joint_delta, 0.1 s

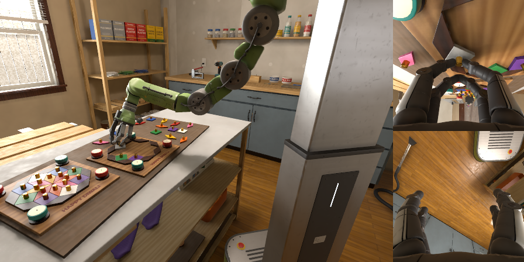R joints 44 -39 84 72 106 164 -28, 315 -424 148, 0 0 -100, 0 100 0, 126, tips 18 -74 147, 18 74 147, -18 74 147, -18 -74 147. L joints 59 24 13 66 117 110 121, 262 729 52, -31 39 -87, -79 -62 0, 8, tips 19 13 146, 18 -11 146, -18 -4 147, -18 7 146. Torso joints 764. Base. Camera -613 558 442, 91 -19 -37, -20 -98 2

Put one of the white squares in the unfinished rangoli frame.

L500499500501500500500492t500496499i500506498m500507497r500493498 B500500500
